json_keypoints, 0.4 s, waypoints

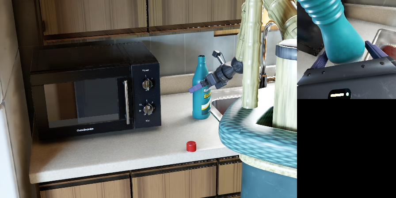R 366 526 304, 9 83 -56, 99 -11 0, 110. Camera -1191 -263 913, 78 52 -35, 55 -84 -4
{"arm": {"points": [354.6, 426.9, 371.0, 301.0, 533.1, 304.3, 430.2, 518.8, 304.2]}}

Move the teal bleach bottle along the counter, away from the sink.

{"arm": {"points": [354.5, 426.7, 370.7, 329.1, 529.8, 303.9, 402.0, 521.7, 303.9]}}
